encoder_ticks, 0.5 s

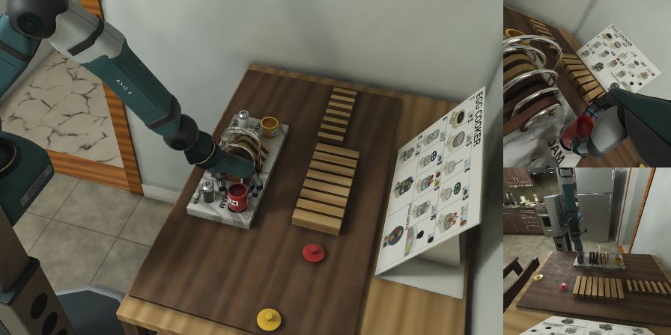R joints 71 33 117 -7 0, 247 -509 89, 0 -1 -100, 32 -95 1, 42, tips 15 17 124, 21 74 125, 4 74 125. Torso joints 715. Base. Camera -528 -807 1066, 64 22 -73, 32 -95 0
2861,2420,3377,1968,2048,42,15,17,124,21,74,125,4,74,125,715,0,0,2048

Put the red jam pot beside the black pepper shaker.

2861,2448,3376,1942,2048,27,16,25,123,21,69,125,5,70,125,715,0,0,2048
